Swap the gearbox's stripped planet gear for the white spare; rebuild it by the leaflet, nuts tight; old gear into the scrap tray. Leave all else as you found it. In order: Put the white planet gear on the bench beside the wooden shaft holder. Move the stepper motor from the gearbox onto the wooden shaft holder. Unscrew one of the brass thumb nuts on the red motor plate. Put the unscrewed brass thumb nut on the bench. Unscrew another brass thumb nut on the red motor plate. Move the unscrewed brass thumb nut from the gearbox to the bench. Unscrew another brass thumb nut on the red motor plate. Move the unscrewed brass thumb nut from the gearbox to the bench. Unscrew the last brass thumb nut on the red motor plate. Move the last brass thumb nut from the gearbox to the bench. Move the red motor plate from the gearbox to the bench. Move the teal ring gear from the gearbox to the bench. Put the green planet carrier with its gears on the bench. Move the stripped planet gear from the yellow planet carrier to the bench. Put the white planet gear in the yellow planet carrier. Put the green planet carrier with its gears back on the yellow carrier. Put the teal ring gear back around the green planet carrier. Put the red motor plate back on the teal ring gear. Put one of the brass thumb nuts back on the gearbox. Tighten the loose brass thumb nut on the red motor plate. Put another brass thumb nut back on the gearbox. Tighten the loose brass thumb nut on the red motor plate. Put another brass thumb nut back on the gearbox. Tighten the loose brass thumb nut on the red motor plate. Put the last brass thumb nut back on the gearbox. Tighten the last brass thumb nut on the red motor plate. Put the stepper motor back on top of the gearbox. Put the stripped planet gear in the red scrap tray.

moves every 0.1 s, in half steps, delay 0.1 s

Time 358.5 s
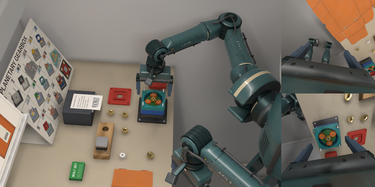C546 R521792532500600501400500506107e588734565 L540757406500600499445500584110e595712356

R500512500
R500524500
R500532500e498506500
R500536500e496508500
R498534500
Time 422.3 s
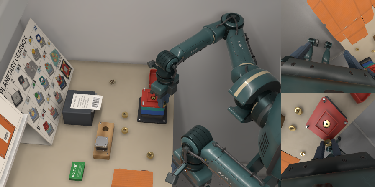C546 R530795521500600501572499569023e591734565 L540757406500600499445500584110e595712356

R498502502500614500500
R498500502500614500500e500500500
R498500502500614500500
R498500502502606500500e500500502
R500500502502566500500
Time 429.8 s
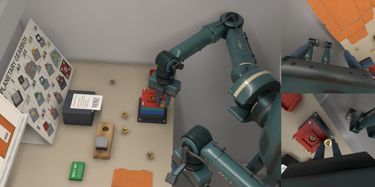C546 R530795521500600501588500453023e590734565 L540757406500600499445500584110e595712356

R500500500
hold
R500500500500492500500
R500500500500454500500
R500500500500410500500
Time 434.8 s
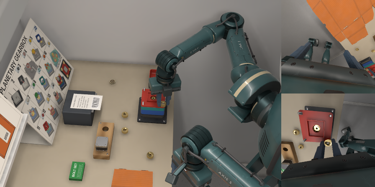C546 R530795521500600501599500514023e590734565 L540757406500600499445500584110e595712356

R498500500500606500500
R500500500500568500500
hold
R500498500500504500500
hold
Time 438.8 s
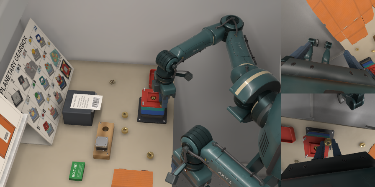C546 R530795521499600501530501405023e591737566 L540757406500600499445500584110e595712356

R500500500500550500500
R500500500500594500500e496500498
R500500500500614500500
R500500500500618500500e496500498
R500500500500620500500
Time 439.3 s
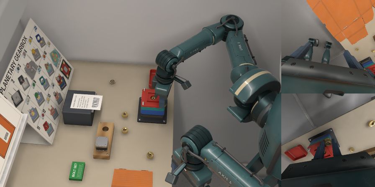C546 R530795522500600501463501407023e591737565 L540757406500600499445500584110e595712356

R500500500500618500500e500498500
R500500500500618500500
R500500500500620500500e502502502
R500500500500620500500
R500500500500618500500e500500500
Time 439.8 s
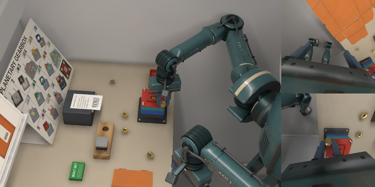C546 R530795522500600501400500492023e591736565 L540757406500600499446500584110e595712356

R500500500500618500500
R500500500500620502500e500496498
R500500500500620502500
R498500500500620502500e498498498
R498500500502620500500
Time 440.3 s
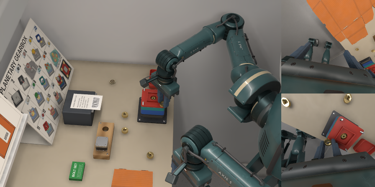C546 R530795522500600501448499586023e591735565 L540757406500600499445500584110e595712356

R498500500502618500500e496500500
R498500500500620502500
R498500500500618502500e498500498
R498500500502620502500
R498500500502620500500e496502500
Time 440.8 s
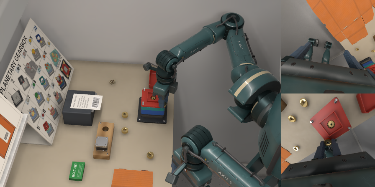C546 R530795521500600501553500585023e591735565 L540757406500600499445500584110e595712356

R498500500500620500500
R498500500500612500500
R498500500500572500500
R500500500500528500500
hold
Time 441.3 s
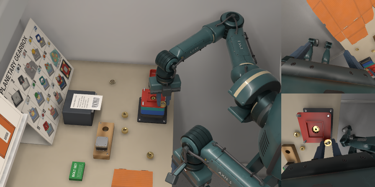C546 R530795521500600501599500516023e590733565 L540757406500600499445500584110e595712356

hold
R500500500500504500511
hold
hold
hold
R500492498500494500500
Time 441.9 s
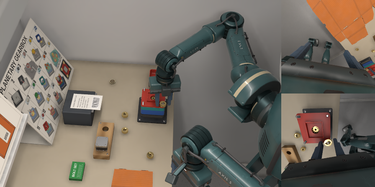C546 R530795521500600501599500514034e590733565 L540757406500600499445500584110e595712356

R498476494500480500500e494512500
R495472482500454500500
R492482466500424500500
R488498451500402500500
R485512439500394500500e437514491
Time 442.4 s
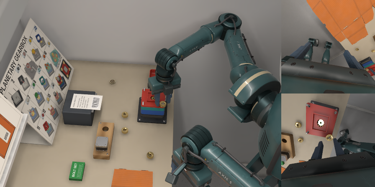C546 R529790518500600501589500546034e587735565 L540757406500600499445500584110e595712356

R483522433500392500500
R483528431500392500500
R483532431500392500500
R483532433500392500500
R483534433500392500500
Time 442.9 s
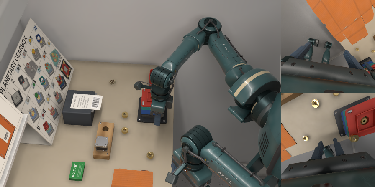C546 R524796500500600501509499600034e568738561 L540757406500600499445500584110e595712356

R483532433500394500500
R483532433500394500500
R483532433498394500500
R485528443498410500500
R488520459500434500500
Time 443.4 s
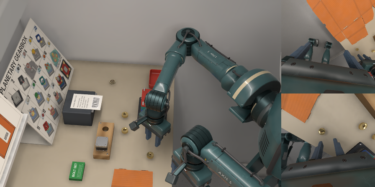C546 R520805482499600501421499561034e549743550 L540757406500600499445500584110e595712356

R493512474500460500500
R498504490500482500500
R500500498
hold
hold
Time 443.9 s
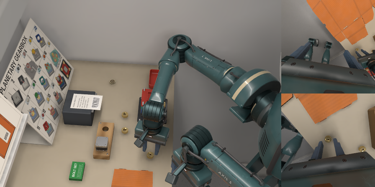C546 R518808476499600501405499531034e543745545 L540757406500600499445500584110e595712356

R500512500
R500526500
R500532500
R500528500
R500516500
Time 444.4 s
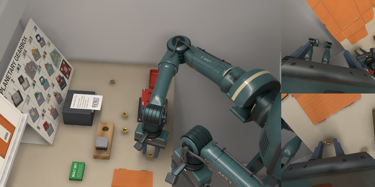C546 R518813475499600501405499531034e543746545 L540757406500600499445500584110e595712356

hold
hold
R500500500498500500479
hold
hold
hold
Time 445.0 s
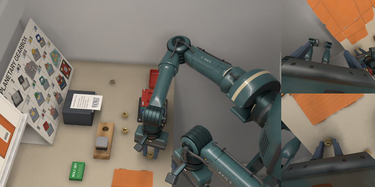C546 R518814475499600500405499531025e543747545 L540757406500600499445500584110e595712356

hold
hold
R498484508500494500500
R497468520500484500500
R496456548500460500500
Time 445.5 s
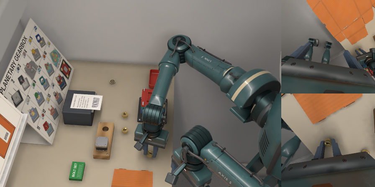C546 R518812477499600500404499528023e543746546 L540757406500600499445500584110e595712356

R496454574502438500500
R492454586500428500500e566474547
R492456588500424498500e570482545
R492456590500422498500
R492454590500422500500
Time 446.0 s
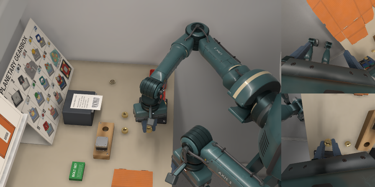C546 R516800497500600500405500469023e559740557 L540757406500600499445500584110e595712356

R492456592502422500500
R490460593502422500500
R491472597500422500500e553498515
R491482599500424500500e551500514
R491492597502426500500e543496510
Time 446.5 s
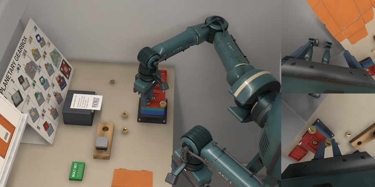C546 R514790523500600500448500414023e576737563 L540757406500600499445500584110e595712356

R492500592502430500500e532496506
R495506572502446500500e524500505
R496508548500462500500
R497506522500480500500
R498504506
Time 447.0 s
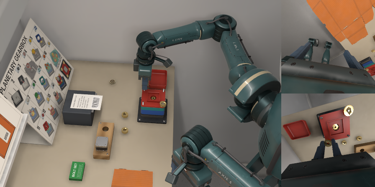C546 R513791542501600500496500400023e584736565 L540757406500600499445500584110e595712356

hold
hold
R498504498502498500500
R498508498
R500510498500498500500
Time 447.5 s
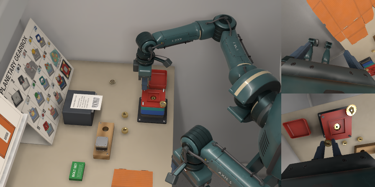C546 R512792542500600501497501400023e584736565 L540757406500600499445500584110e595712356

R500510500
hold
hold
hold
R500506500
R500512500
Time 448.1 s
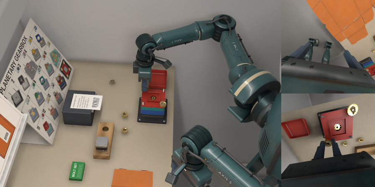C546 R512793542500600501498501400023e583736565 L540757406500600499445500584110e595712356

hold
hold
R500502500
hold
R500502500500508500500
R500502500500546500500
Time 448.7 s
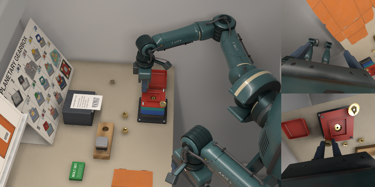C546 R512795542500600501497501400023e583736565 L540757406500600499445500584110e595712356

R500502500500588500500e500502500
R500502500500610500500
R500502500500614500500
R500502500502616500500e500498500
R500502500502614500500
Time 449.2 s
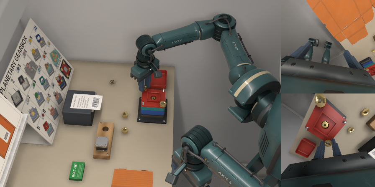C546 R512795542500600501423501437023e583735565 L540757406500600499445500584110e595712356

R500502500500612500500e500500500
R500502500500614500500
R500502500500614500500e500498500
R498502500500614500500
R498502500500614500500e498502500
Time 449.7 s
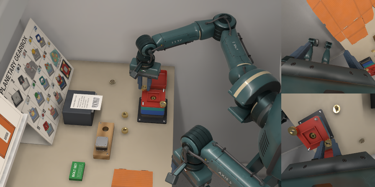C546 R512795542500600501407500536023e583735565 L540757406500600499445500584110e595712356

R498502500500614500500
R498502500502614500500
R498502500502614500500e500498500
R498502500500614502500
R498502500500614502500
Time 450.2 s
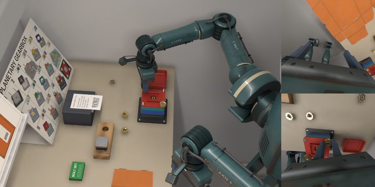C546 R512795542501600501486499599023e583734564 L540757406500600499445500584110e595712356

R498502500500614500500e500498500
R498502500500614500500
R498502500502614500500e500498500
R498502500502612500500
R498500500502614500500e498502500
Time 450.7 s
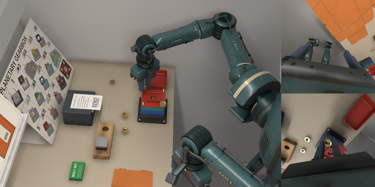C546 R512795542500600501579499561023e583733564 L540757406500600499445500584110e595712356

R498500500500614500500
R500500500500612500500
R500500500502614500500e500498500
R500500500500614500500
R498500500500606500500
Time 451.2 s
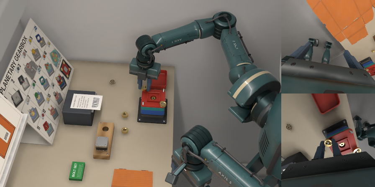C546 R512795542500600501592500461023e583733564 L540757406500600499445500584110e595712356

R500500500500566500500
R500500500500524500500
hold
hold
R500500500500500500510
hold
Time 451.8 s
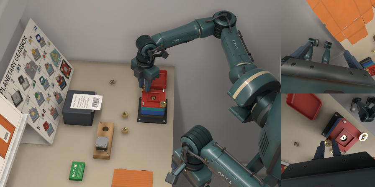C546 R512795542501600501570500428023e583732564 L540757406500600499445500584110e595712356

hold
hold
R500500500500492500500
R500500500500454500500
R500500500500412500500e498506500
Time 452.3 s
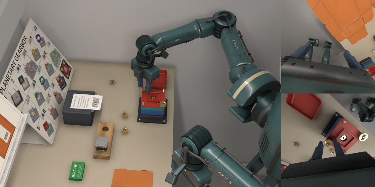C546 R512795542501600501571500430033e583732564 L540757406500600499445500584110e595712356

R500500500500390500500
R500500500500386500500e498508500
R500500500500386500500
R500500500500386500500
R500500500500388500500e504504502
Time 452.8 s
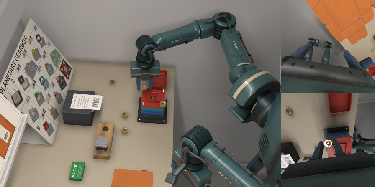C546 R512795542500600501599499517033e583733564 L540757406500600499445500584110e595712356

R500500500500386500500
R500500500500386500500e498506500
R500500500500386500500
R500500500500386500500
R500500500500388500500e498508500
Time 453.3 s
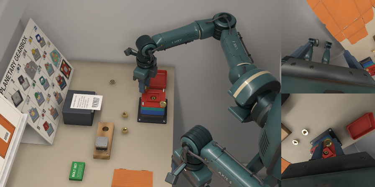C546 R512795542500600501534499594033e583734564 L540757406500600499445500584110e595712356

R500500500500386500500
R500500500500386500500
R500500502500386498500e498504500
R500500500500386498500
R500500500500386500500
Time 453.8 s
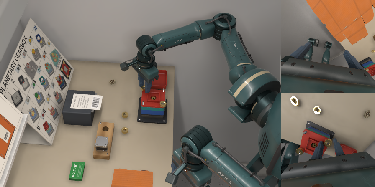C546 R512795542500600501435499576033e583735565 L540757406500600499445500584110e595712356

R500498500500386500500e500502500
R500498500500386500500
R498500500500386500500e498506500
R500500500500388498500
R500500500500386498500
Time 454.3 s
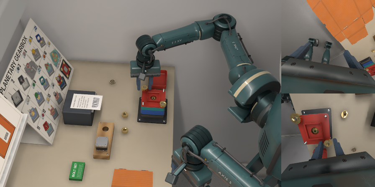C546 R512795542500600501402500480033e583735565 L540757406500600499445500584110e595712356

R500500500500386500500e500504500
R500500500498386500500
R500500500500386500500
R500500500500394500480e498506500
R500500500500434500500
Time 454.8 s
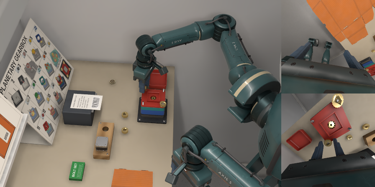C546 R512795542500600501469501405033e583736565 L540757406500600499445500584110e595712356

R500500500500476500500
hold
R500500500500508498500
R500500500500548498500
R500500500500590500500
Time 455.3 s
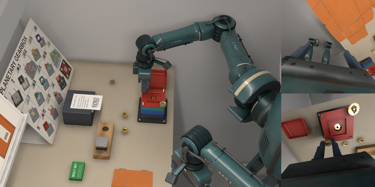C546 R512795542500600501496501400023e583737565 L540757406500600499445500584110e595712356

R500500500500610500500e500502500
R500500500500612500500
R500500500502614500500
R500500498502614500500e500496500
R500500498500614500500
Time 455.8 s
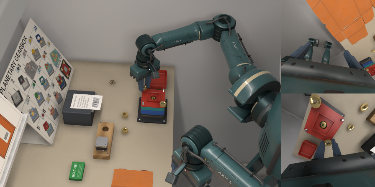C546 R512795542500600501417501445023e583735565 L540757406500600499445500584110e595712356

R500500498500614500500e500500500
R500500498500612502500
R500500498500612502500e500502500
R498500498500614500500
R498500498500614502500
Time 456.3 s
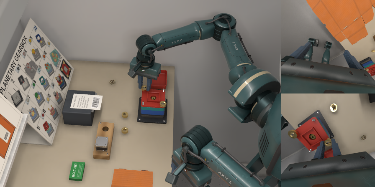C546 R512795542501600501411500546023e583735565 L540757406500600499445500584110e595712356

R498500498500614502500e502496500
R498500498500614500500
R498500498500614500500e500500500
R498500500502614502500
R498500500502614502500e500500500
